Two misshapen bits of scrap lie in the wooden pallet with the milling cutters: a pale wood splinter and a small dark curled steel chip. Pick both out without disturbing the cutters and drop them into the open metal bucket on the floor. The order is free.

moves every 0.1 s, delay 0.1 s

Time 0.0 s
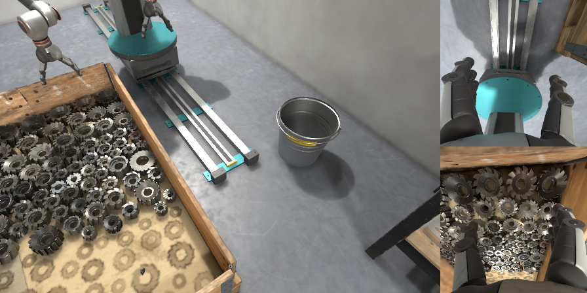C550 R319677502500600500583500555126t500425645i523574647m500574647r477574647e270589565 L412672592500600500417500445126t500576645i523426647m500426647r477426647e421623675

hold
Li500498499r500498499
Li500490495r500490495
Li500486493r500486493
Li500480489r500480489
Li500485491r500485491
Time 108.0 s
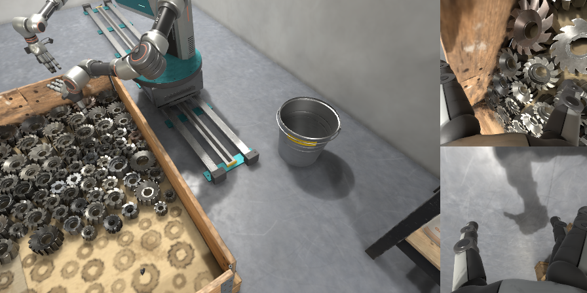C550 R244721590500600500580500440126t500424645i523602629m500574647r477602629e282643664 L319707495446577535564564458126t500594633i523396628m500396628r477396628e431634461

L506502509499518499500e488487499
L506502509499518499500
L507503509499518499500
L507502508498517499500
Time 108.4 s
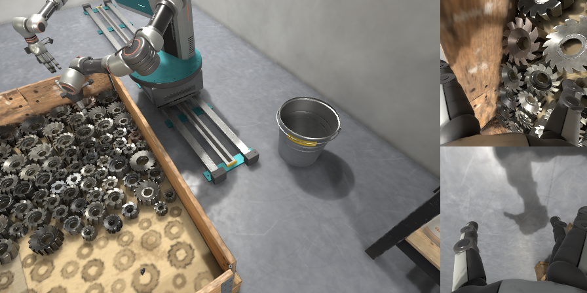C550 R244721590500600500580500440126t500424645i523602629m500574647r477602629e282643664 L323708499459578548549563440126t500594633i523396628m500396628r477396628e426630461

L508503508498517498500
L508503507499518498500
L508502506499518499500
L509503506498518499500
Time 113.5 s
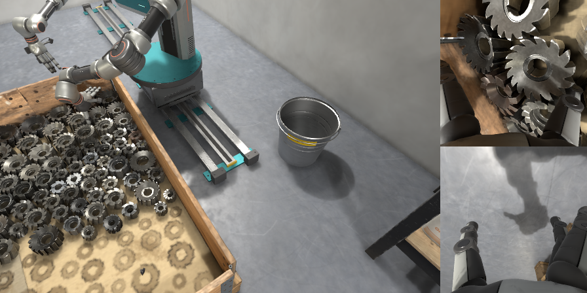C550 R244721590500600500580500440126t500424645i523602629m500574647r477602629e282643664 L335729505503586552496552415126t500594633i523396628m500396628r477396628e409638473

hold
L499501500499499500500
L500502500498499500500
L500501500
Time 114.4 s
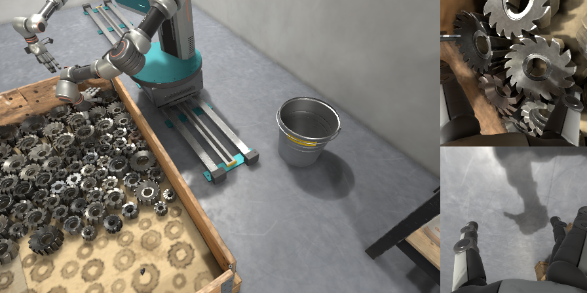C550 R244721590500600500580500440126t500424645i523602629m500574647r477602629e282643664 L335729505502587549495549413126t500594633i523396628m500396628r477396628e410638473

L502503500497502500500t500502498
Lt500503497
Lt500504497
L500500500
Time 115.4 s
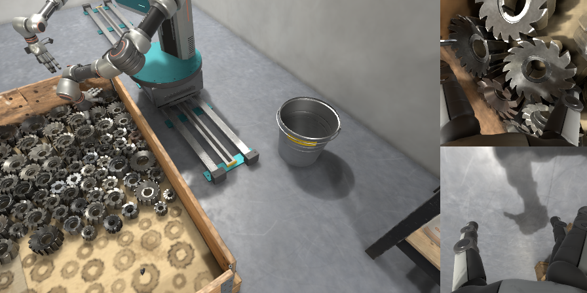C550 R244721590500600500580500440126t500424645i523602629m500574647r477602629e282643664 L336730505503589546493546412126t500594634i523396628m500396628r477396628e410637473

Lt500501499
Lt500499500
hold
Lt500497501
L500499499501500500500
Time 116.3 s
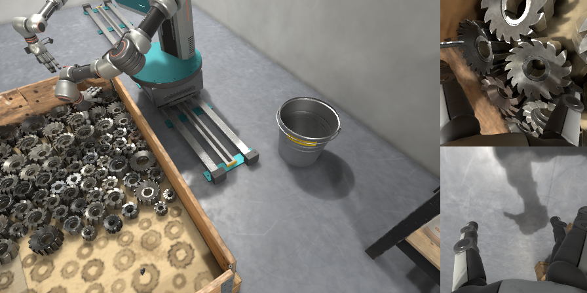C550 R244721590500600500580500440126t500424645i523602629m500574647r477602629e282643664 L337727504505584553491554416126t500594634i523396628m500396628r477396628e410638473

L507497497506505499500
L507499498503505499500
L507500499501503500500
L505501499500502500500t500501500
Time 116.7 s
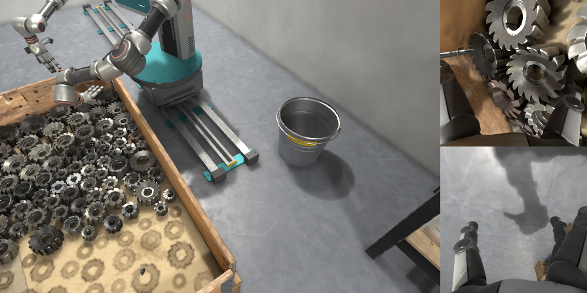C550 R244721590500600500580500440126t500424645i523602629m500574647r477602629e282643664 L340726503509581558486559420126t500593633i523396628m500396628r477396628e410639473

L503502499
L501502500
hold
hold
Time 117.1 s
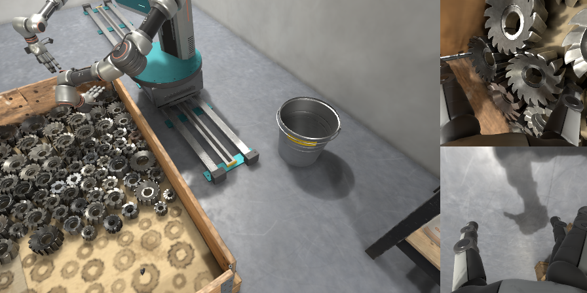C550 R244721590500600500580500440126t500424645i523602629m500574647r477602629e282643664 L341727503510581558486559420126t500594633i523396628m500396628r477396628e411639473

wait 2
L500501500
L500502500499501500500
L500502500498501500500
hold
Lt500500499
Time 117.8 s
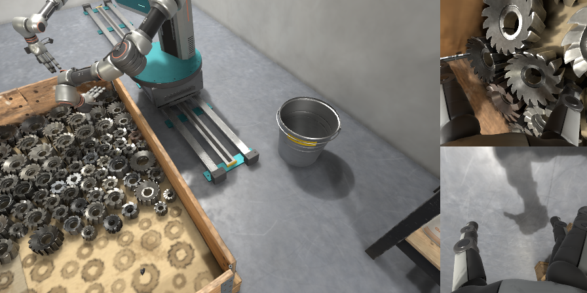C550 R244721590500600500580500440126t500424645i523602629m500574647r477602629e282643664 L341728503511582556485557419126t500594633i523396628m500396628r477396628e410639473

L500500500
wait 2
L500501500499500501500
L500501500498500501500
Lt500500501
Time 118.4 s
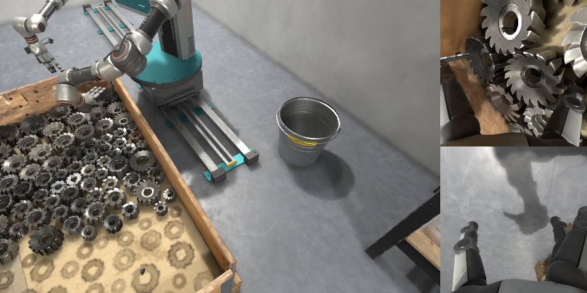C550 R244721590500600500580500440126t500424645i523602629m500574647r477602629e282643664 L341728503510583555485556419126t500594633i523396628m500396628r477396628e411639473

hold
hold
L500501500499500500500t500499501
Le499496499
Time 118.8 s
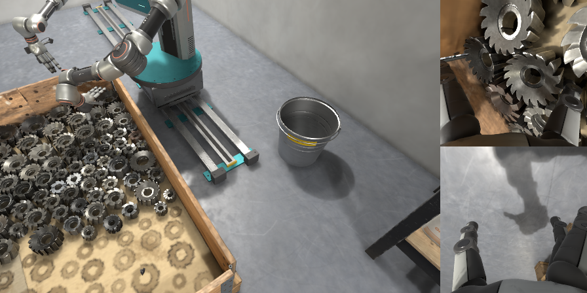C550 R244721590500600500580500440126t500424645i523602629m500574647r477602629e282643664 L341728503510584554485555418126t500594634i523396628m500396628r477396628e411639473

L500501500499500500500
Lt500500499
L500500500t500501498
Lt500502498
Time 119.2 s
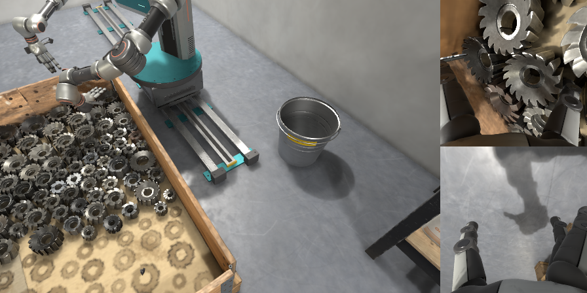C550 R244721590500600500580500440126t500424645i523602629m500574647r477602629e282643664 L341728503510584553485554417126t500593634i523396628m500396628r477396628e410638472

Lt500502499
Lt500501500
L500501500499500500500
Lt500501500
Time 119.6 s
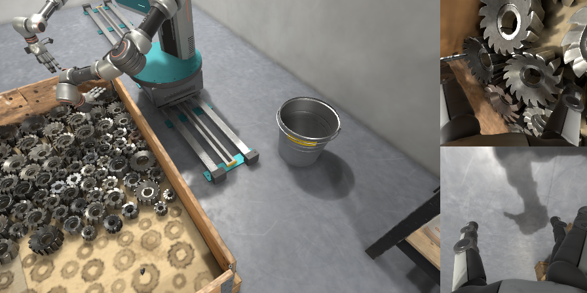C550 R244721590500600500580500440126t500424645i523602629m500574647r477602629e282643664 L341728503510584553485554417126t500593634i523396628m500396628r477396628e410638472

hold
hold
L500500500499500501500t500502498
hold
L500500500499500500500t500503496
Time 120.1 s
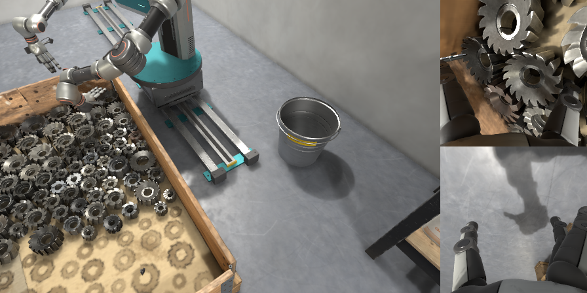C550 R244721590500600500580500440126t500424645i523602629m500574647r477602629e282643664 L341728503510585552484553417126t500593634i523396628m500396628r477396628e411638472

L500500501498500500500t500504496
Lt500504496
L500500500498500500500
Lt500502500
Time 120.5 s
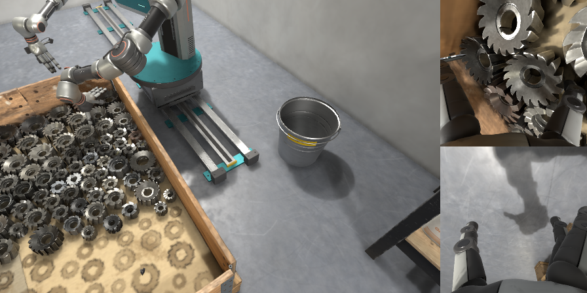C550 R244721590500600500580500440126t500424645i523602629m500574647r477602629e282643664 L341729503509586550484551415126t500595631i523396628m500396628r477396628e411637472

Lt500499502
hold
Lt500497502
L500499501
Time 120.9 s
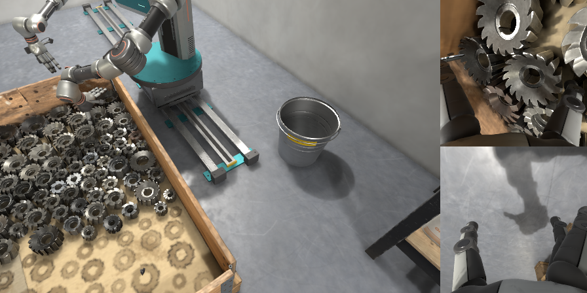C550 R244721590500600500580500440126t500424645i523602629m500574647r477602629e282643664 L341729503509587549484550415126t500596632i523396628m500396628r477396628e411637472

L500496502499502501500
L500492502498504501500
L502486501498505500500
L503480500499506500500
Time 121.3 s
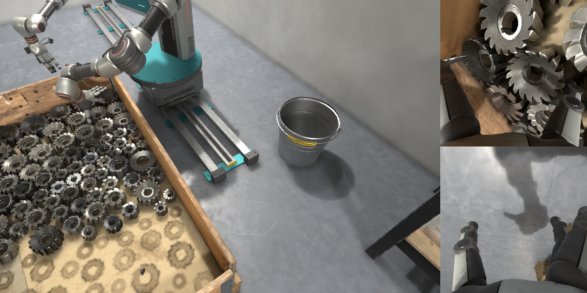C550 R244721590500600500580500440126t500424645i523602629m500574647r477602629e282643664 L341725504511588547480548415126t500594633i523396628m500396628r477396628e411634470

L504478499499507500500
L504479498499507500500
L503485496497507501500e498487495
L501491493496507502500e497487496
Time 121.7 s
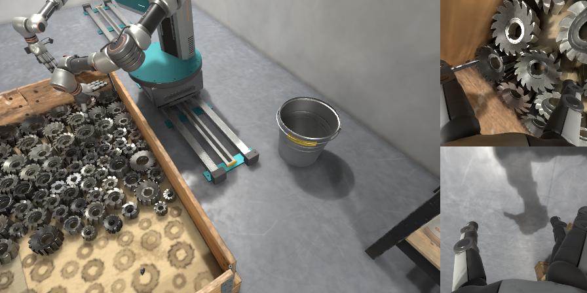C550 R244721590500600500580500440126t500424645i523602629m500574647r477602629e282643664 L343717503514589544472546416126t500594633i523396628m500396628r477396628e412630468

L501496493496506501500e498492498
L501497495497504501500
L500498498498502500500
hold
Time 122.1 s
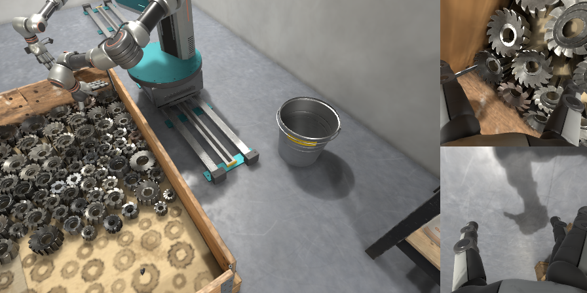C550 R244721590500600500580500440126t500424645i523602629m500574647r477602629e282643664 L343715501516591538464541416126t500594633i523396628m500396628r477396628e411626466

L500500500500500500500
hold
Lt500498502
Lt500493506
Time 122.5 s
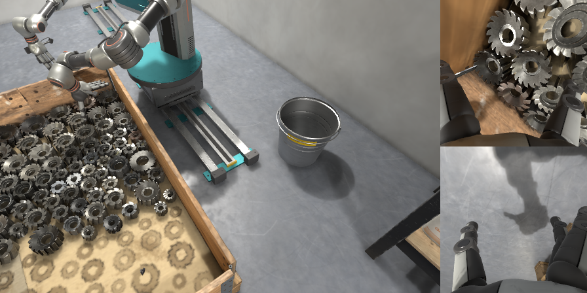C550 R244721590500600500580500440126t500424645i523602629m500574647r477602629e282643664 L343715500516591537464541416126t500594633i523396628m500396628r477396628e411626466

Lt500482512
hold
hold
hold
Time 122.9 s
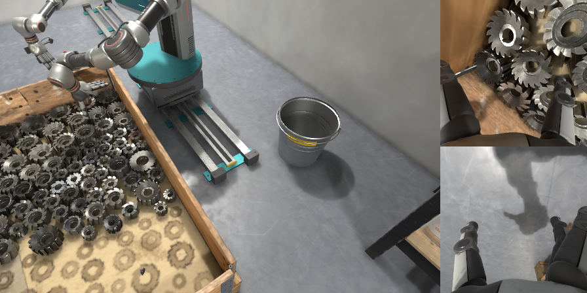C550 R244721590500600500580500440126t500424645i523602629m500574647r477602629e282643664 L343715501516591537464541416126t500579644i523396628m500396628r477396628e411626466

hold
hold
Lt500499500
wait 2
L499502498499501500500
L497504496499502501500
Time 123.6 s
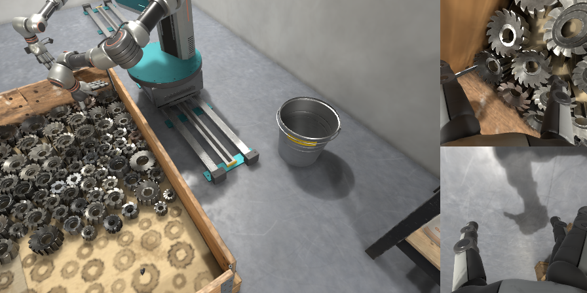C550 R244721590500600500580500440126t500424645i523602629m500574647r477602629e282643664 L343715500516592537464540416126t500575645i523396628m500396628r477396628e411626467

L495505494498502501500
L495506493498502501500
L497510496498502501500
L499513498
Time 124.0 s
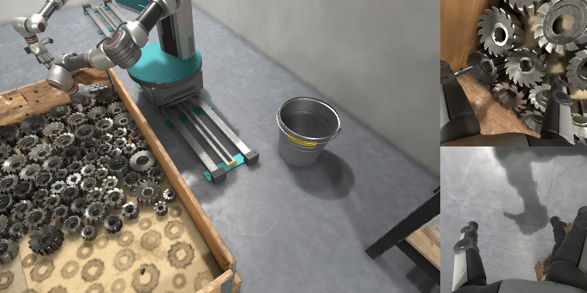C550 R244721590500600500580500440126t500424645i523602629m500574647r477602629e282643664 L341718498516593534460538416126t500576645i523396628m500396628r477396628e409628468

L499513499499500501500
L499513499
L500513500499500500500
L500513500
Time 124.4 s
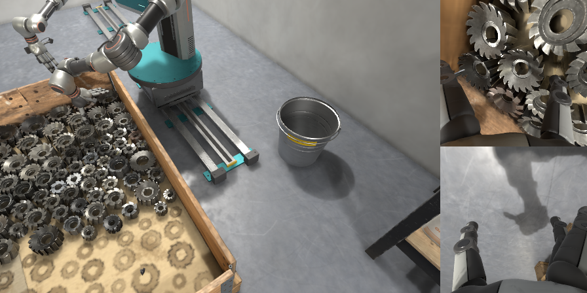C550 R244721590500600500580500440126t500424645i523602629m500574647r477602629e282643664 L341724497516593533460536416126t500576645i523396628m500396628r477396628e408631470

L500513499
L500512499
L500510500
L500507500
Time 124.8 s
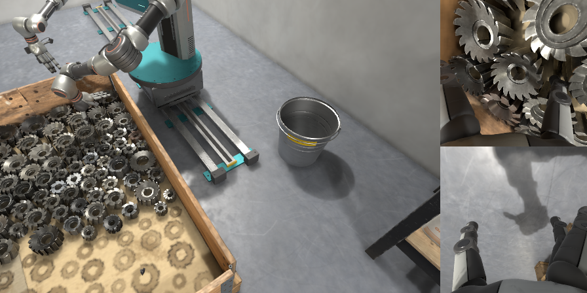C550 R244721590500600500580500440126t500424645i523602629m500574647r477602629e282643664 L341729497516593533460536416126t500576645i523396628m500396628r477396628e407634472

L500504499
L500503500e498498501
L500502500
hold
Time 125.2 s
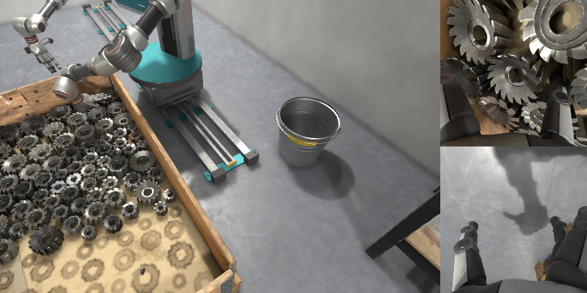C550 R244721590500600500580500440126t500424645i523602629m500574647r477602629e282643664 L341731497515593532460536416126t500576645i523396628m500396628r477396628e407634473

L500501500t500501500
Lt500502499
hold
hold
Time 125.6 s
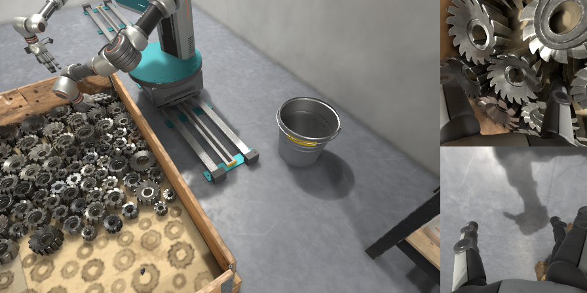C550 R244721590500600500580500440126t500424645i523602629m500574647r477602629e282643664 L341731497515593532460536416126t500577644i523396628m500396628r477396628e407634473

Lt500501499
hold
Lt500501499
L500499500
L500497500
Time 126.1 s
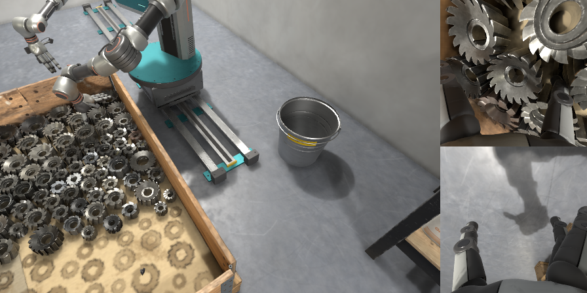C550 R244721590500600500580500440126t500424645i523602629m500574647r477602629e282643664 L341731497515593533460536416126t500578643i523396628m500396628r477396628e407634473

L500496501501499499500t500501500
L501496504503497499500
L502497505504495499500t500501500
L504498503504494498500
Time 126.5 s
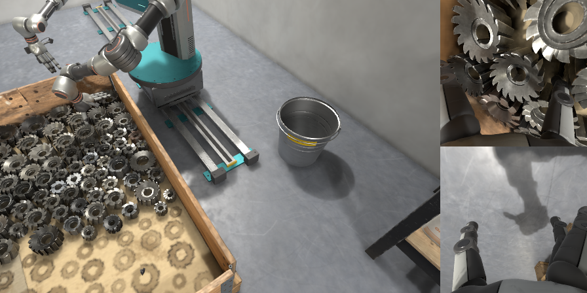C550 R244721590500600500580500440126t500424645i523602629m500574647r477602629e282643664 L341729498515592536463539416126t500579643i523396628m500396628r477396628e408634472

L505499502504494498500
L506500501503493499500
L505501500502494500500
L502503500501496500500
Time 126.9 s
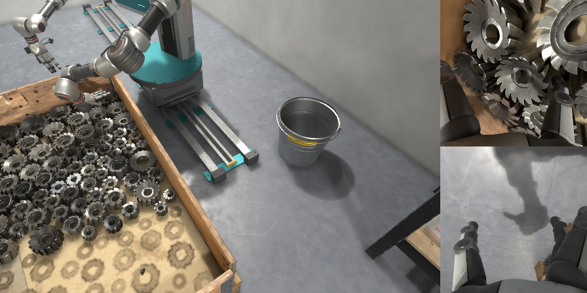C550 R244721590500600500580500440126t500424645i523602629m500574647r477602629e282643664 L343729499514590541471543415126t500579643i523396628m500396628r477396628e410635471

L501504500
hold
L501503500
hold
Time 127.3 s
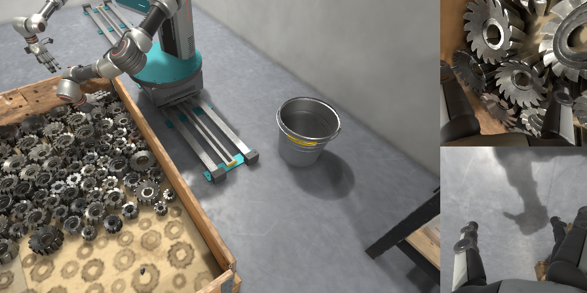C550 R244721590500600500580500440126t500424645i523602629m500574647r477602629e282643664 L344730499512590542474544414126t500579643i523396628m500396628r477396628e412636470

hold
L499500500503498499500
L498497500505496498500
L497495499507495498500
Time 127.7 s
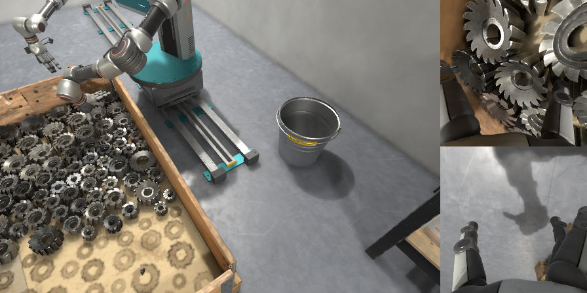C550 R244721590500600500580500440126t500424645i523602629m500574647r477602629e282643664 L343729499512589543476545414126t500579643i523396628m500396628r477396628e412636471

L496494499507496499500t500501499
L498496499504498499500
hold
hold
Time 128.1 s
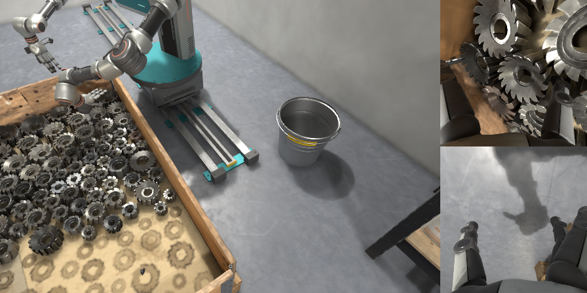C550 R244721590500600500580500440126t500424645i523602629m500574647r477602629e282643664 L342727499511586550481552416126t500579643i523396628m500396628r477396628e411637471

hold
Lt500495503
Lt500496503
hold
Lt500498501
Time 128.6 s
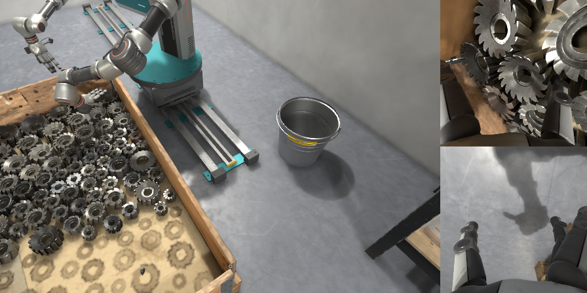C550 R244721590500600500580500440126t500424645i523602629m500574647r477602629e282643664 L342727499511586550482552416126t500577645i523396628m500396628r477396628e411637471

hold
Lt500502498
Lt500503498
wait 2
L499501500501499500500
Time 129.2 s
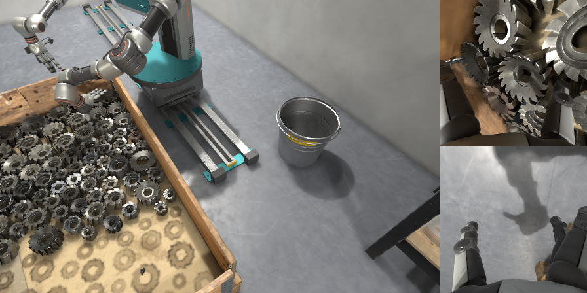C550 R244721590500600500580500440126t500424645i523602629m500574647r477602629e282643664 L342727499511586550481552416126t500579643i523396628m500396628r477396628e411637471

L498501500502498500500
L499502500
hold
L500501500
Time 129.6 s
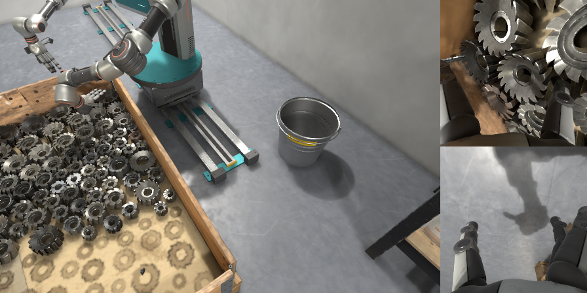C550 R244721590500600500580500440126t500424645i523602629m500574647r477602629e282643664 L342728499510585552483553417126t500579643i523396628m500396628r477396628e411637472

hold
hold
L500501500
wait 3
L500501500
hold
hold
L499496501499501500500
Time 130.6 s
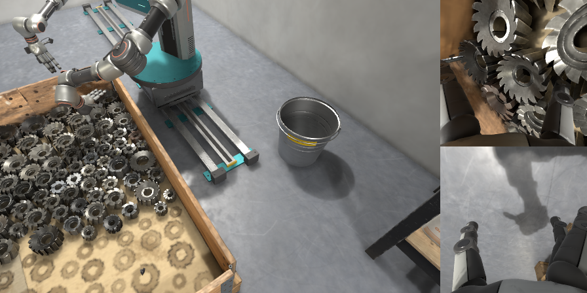C550 R244721590500600500580500440126t500424645i523602629m500574647r477602629e282643664 L342728499510585552483553417126t500579643i523396628m500396628r477396628e411638472

L498491502499502500500
L498484501499504500500e497488495
L499479500500506500500e496486495
L498476499501507500500e496487496
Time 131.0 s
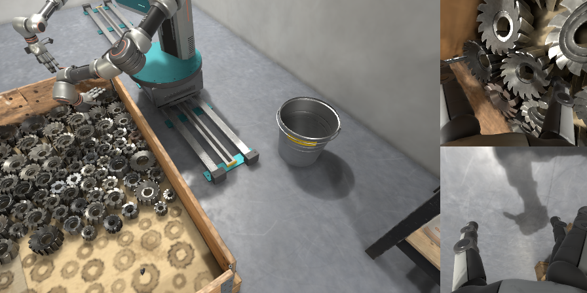C550 R244721590500600500580500440126t500424645i523602629m500574647r477602629e282643664 L341723499513586550479551417126t500579643i523396628m500396628r477396628e410633470

L498476500502507499500e495488498
L499479504505506498500e494492500
L500481508507504497500e493495502
L500485507507503497500
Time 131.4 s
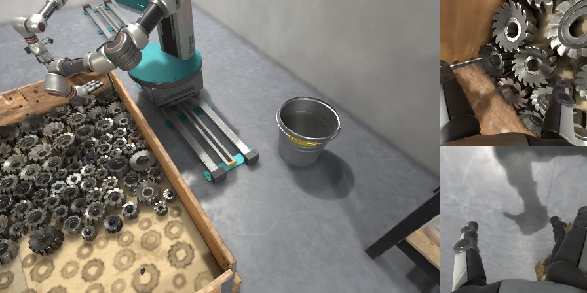C550 R244721590500600500580500440126t500424645i523602629m500574647r477602629e282643664 L341713500519583553472556422126t500579643i523396628m500396628r477396628e408629470

L500489505505503498500
L500495503503502499500
hold
hold
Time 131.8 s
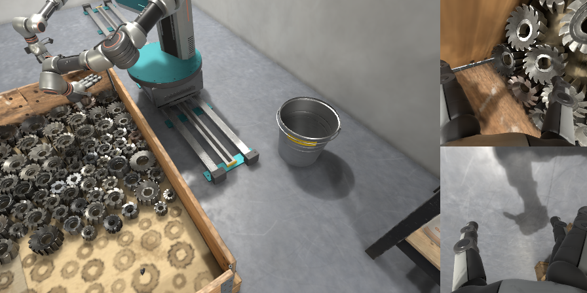C550 R244721590500600500580500440126t500424645i523602629m500574647r477602629e282643664 L341709502522579557471561427126t500579643i523396628m500396628r477396628e407629471

Lt500501500
Lt500504498i500499499
Lt500512492i500498498r500499499
Lt500515489i500497497m500499499r500498498
Lt500518485i500500499m500499498r500498497
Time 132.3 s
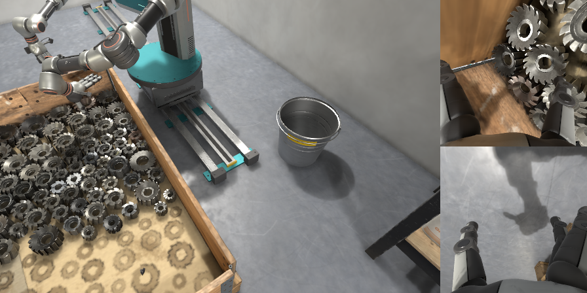C550 R244721590500600500580500440126t500424645i523602629m500574647r477602629e282643664 L341709502523579557471562427126t500585640i523396628m500396628r477396628e406629471

Lt500515487i500501500
Lm500501500
Lt500506495i500499499m500501501
Li500499498
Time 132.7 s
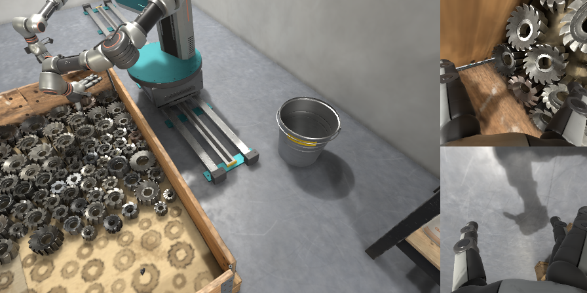C550 R244721590500600500580500440126t500424645i523602629m500574647r477602629e282643664 L341709502523579557471562427126t500601626i523400632m500397628r477398629e406629471

L500501500i500499498r500497496
L501504501497500501500
L502509501495500502500i500499498
L502513502492500503500i500499498r500497496
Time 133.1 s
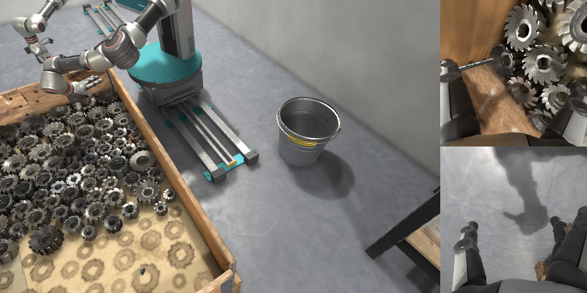C550 R244721590500600500580500440126t500424645i523602629m500574647r477602629e282643664 L341711503521581554470558424126t500602625i523404634m500397628r477398630e407629470

L502517502490500504500i500494494
L502513502492499504500
L502508501495499502500r500497496
L500503500
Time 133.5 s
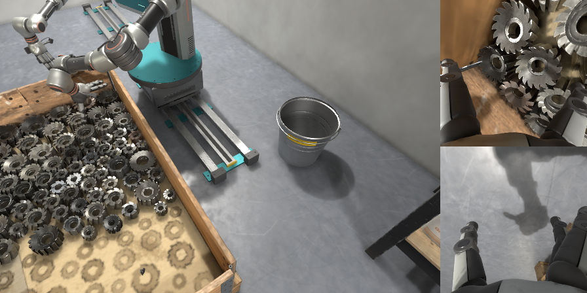C550 R244721590500600500580500440126t500424645i523602629m500574647r477602629e282643664 L342717503517588544468548418126t500602625i523403634m500397628r477399631e410630469

hold
Lr500497497
Lr500495495
Lr500496496
L501502501503500499500r500495495
L501505502506500498500r500497496
